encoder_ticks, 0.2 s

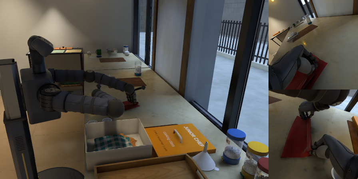R joints 85 39 -98 129 40 -73 123, 464 -33 35, 3 45 -89, 97 -24 -9, 0, tips 15 43 126, 23 53 126, 4 49 127, -13 47 122, -28 48 109. L joints 87 -11 -106 40 52 -93 123, 707 28 36, 27 9 -96, -40 -89 -20, 0, tips 15 -33 123, 22 -46 124, 4 -44 124, -13 -47 122, -28 -48 110. Torso joints 559. Base. Camera -43 -1274 707, 46 81 -35, 87 -49 1
3011,2488,928,3512,2501,1214,3450,0,15,43,126,23,53,126,4,49,127,-13,47,122,-28,48,109,3042,1927,847,2507,2639,995,3450,0,15,-33,123,22,-46,124,4,-44,124,-13,-47,122,-28,-48,110,559,0,0,2048

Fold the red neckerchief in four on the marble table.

3020,2490,942,3523,2510,1211,3457,0,16,62,119,20,39,121,4,43,124,-13,48,122,-28,48,109,3047,1962,896,2560,2609,979,3455,0,16,-43,120,20,-39,121,4,-43,123,-13,-47,122,-28,-48,110,557,0,0,2048
